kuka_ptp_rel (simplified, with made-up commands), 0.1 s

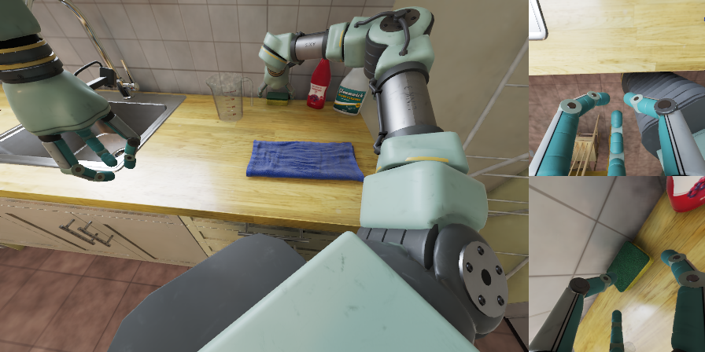R joints -58 134 47 78 -133 71 61, 683 -508 83, 56 -49 -67, -51 44 -74, 91, tips 0 -8 146, 66 38 147, -66 38 147. L joints 120 20 -89 98 -102 119 -63, 428 50 151, 0 0 -100, -21 -98 0, 24, tips 0 20 146, 17 -10 147, -17 -10 147. Torso joints 250. Camera 91 -46 373, 55 -37 -75, -56 -83 0

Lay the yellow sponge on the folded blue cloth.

R: PTP_REL {A1 -0.36, A2 0.02, A3 0.10, A4 -0.54, A5 0.14, A6 -0.39, A7 -0.15}
